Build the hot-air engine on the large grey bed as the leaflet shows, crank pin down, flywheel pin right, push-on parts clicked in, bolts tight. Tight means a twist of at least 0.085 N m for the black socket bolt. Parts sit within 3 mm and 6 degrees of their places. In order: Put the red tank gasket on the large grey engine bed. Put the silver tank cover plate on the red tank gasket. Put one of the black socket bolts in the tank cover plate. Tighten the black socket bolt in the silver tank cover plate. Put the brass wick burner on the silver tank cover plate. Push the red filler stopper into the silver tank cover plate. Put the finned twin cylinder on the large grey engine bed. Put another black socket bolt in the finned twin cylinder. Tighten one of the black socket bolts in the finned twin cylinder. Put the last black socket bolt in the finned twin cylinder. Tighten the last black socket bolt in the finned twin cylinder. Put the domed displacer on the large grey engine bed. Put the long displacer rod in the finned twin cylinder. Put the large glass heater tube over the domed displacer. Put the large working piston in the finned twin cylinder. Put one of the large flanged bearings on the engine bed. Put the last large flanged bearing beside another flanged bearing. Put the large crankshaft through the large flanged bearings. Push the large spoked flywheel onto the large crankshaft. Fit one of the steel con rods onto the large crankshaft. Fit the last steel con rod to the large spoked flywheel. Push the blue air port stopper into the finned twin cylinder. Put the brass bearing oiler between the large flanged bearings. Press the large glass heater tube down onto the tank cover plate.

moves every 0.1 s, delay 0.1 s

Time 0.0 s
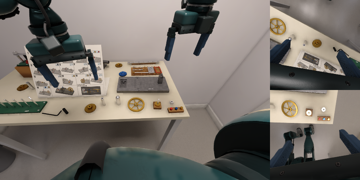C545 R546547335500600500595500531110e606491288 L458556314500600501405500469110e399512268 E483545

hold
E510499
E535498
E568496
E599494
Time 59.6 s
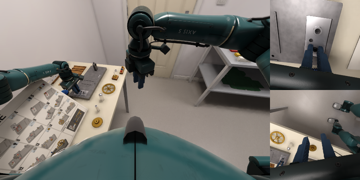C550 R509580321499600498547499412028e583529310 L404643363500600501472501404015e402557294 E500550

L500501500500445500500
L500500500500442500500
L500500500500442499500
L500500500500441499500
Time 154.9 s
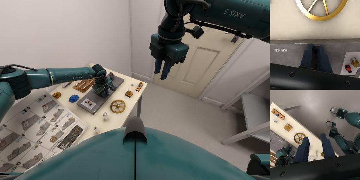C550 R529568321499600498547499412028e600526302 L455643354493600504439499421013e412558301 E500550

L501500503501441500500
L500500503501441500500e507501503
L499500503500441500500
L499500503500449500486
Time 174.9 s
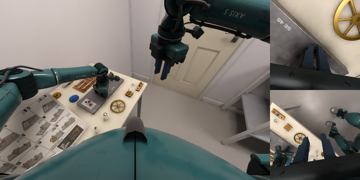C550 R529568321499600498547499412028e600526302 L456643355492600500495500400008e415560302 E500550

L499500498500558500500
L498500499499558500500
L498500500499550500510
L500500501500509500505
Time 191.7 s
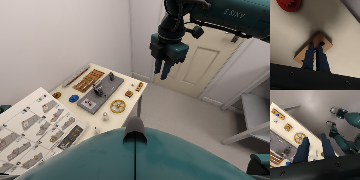C550 R529568321499600498547499412028e600526302 L345645303507600499501501600007e373548250 E500550

L507478506501498500500
L515478512500496500500
L527479520499495499500
L538480529500494499500
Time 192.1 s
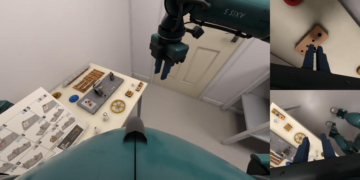C550 R529568321499600498547499412028e600526302 L348636306506600500498500600007e372545246 E500550

L545484534500494500500
L549487537500495500500
L550492538500495500500
L549494538500495499500
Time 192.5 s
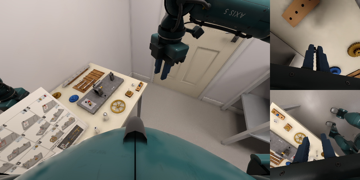C550 R529568321499600498547499412028e600526302 L367629320506600500489500599007e373545252 E500550

L550496538500495499500e512502536
L550498538500495500500
L549500538500495500500
L549502538500495500500
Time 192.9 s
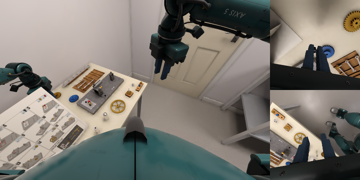C550 R529568321499600498547499412028e600526302 L389627338507600501481500598007e378546267 E500550

L549504537500495500500
L550505537501495499500
L548508537501494500500
L544510534500494500500
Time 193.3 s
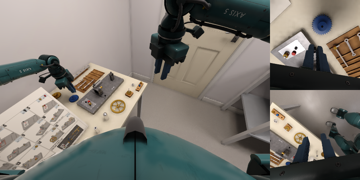C550 R529568321499600498547499412028e600526302 L411628354507600501473501596007e390550284 E500550

L535512527500495500500
L524513519501495500500
L513514510
L504513504
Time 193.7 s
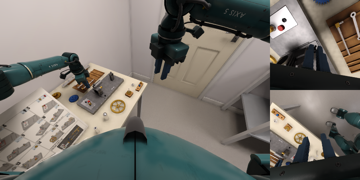C550 R529568321499600498547499412028e600526302 L427633367507600502465501594007e404555297 E500550

L500509500
hold
hold
hold
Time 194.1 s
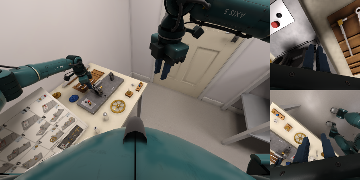C550 R529568321499600498547499412028e600526302 L428637368507600502465500594007e407557298 E500550

hold
L501503501
L501506502
L501507501
L500506500
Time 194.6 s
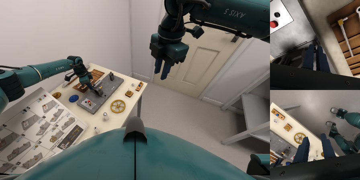C550 R529568321499600498547499412028e600526302 L428639368507600502465500594007e408558298 E500550

L500505500
L500505500
hold
hold
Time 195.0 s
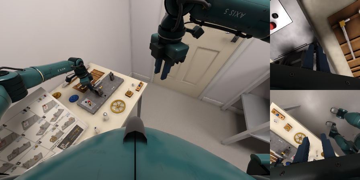C550 R529568321499600498547499412028e600526302 L428641368507600502465501594007e409559298 E500550

hold
L500501501501524499500
L499502501501549499500
L499502501501558500500
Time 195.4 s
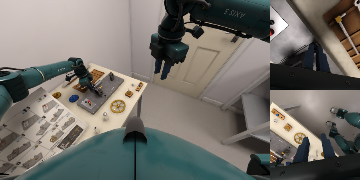C550 R529568321499600498547499412028e600526302 L428641368508600501490500599007e409559299 E500550

L500502501501559500500
L500502500500559500500
L500502500500559500500
L500502499501559500500
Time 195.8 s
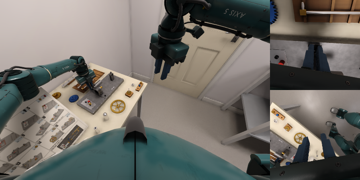C550 R529568321499600498547499412028e600526302 L428641369506600495571499570007e415561301 E500550

L500502499501551500510
L499502498500509501506
L498501498499464500500
L497501499499445500500
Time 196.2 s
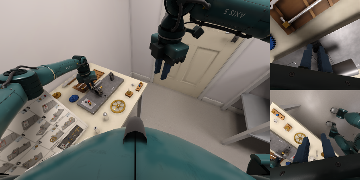C550 R529568321499600498547499412028e600526302 L428642369503600493592500540013e418561303 E500550

L498501499500442501500
L498501498500441501500e486495495
L499501498499442500500
L499501498499442500500
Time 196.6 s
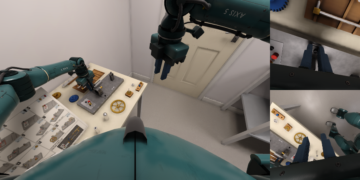C550 R529568321499600498547499412028e600526302 L428642368507600498527500596013e413561300 E500550

L500501498499450500486
L500500500500491500500
L500500501500536500500
L501500501500555500500
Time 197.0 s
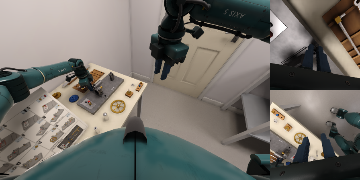C550 R529568321499600498547499412028e600526302 L428643368508600501491500600009e410560299 E500550

L501500501501558500500
L502500500501559499500
L502500499500559500500
L502500498500559500500
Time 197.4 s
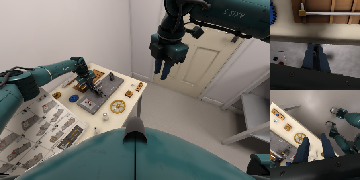C550 R529568321499600498547499412028e600526302 L428643369506600496571499570008e416561301 E500550

L501500498500550500510
L499500497499509500505
L498500498499465500500
L498500499499445500500
